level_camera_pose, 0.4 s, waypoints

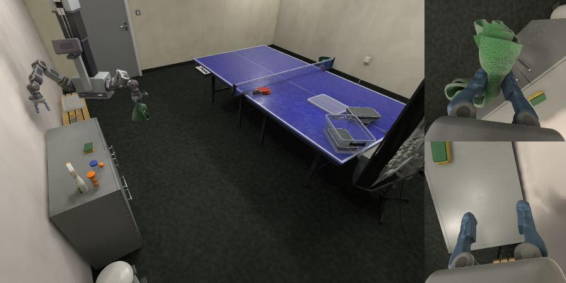R -1313 950 1472, 25 87 -43, -86 0 -51, 57. L -581 952 1554, 10 98 -18, -45 -11 -89, 8. Base. Camera 1227, 1 65 76, 100 -1 0
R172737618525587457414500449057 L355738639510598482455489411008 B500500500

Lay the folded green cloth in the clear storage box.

L357738639511598483457489411004
